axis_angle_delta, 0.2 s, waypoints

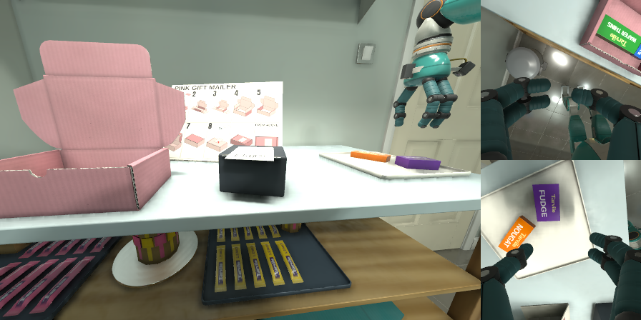R 339 -633 931, -1 1 -100, -78 63 1, 73, tips 0 -46 145, 12 45 146, -12 44 146. L 454 277 989, 14 -10 -98, 0 -99 10, 24, tips 0 21 130, 12 -20 131, -12 -20 131. Base. Head -28 14. Camera 175 -44 934, 86 -46 -24, -47 -88 0

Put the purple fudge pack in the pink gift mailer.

right position: -0.8 -5.0 0.0; rotation: -0.41 -0.12 -0.90 1.7; gripper: 7.5; thumb: 0.0 0.0 0.0; index: 0.0 0.1 0.0; middle: 0.0 0.1 0.0
left position: 0.0 -0.1 0.0; rotation: -0.29 -0.88 0.37 0.1; thumb: 0.0 -0.1 -0.1; index: 0.0 0.0 0.0; middle: 0.0 0.0 0.0
base: 0.1 -0.1 0.1
head: 0.4 -0.1
